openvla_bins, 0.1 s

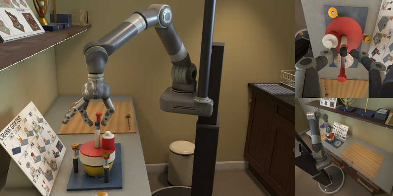R -210 96 1157, -3 96 28, -99 0 -10, 31, tips 0 -28 176, 30 124 157, 0 26 178, -30 124 157. Base. Camera 672, 3 -96 -28

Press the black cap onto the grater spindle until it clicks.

128 128 128 128 128 128 36 128 129 128 128 128 128 128 128 128 128 128 128 128 128 128
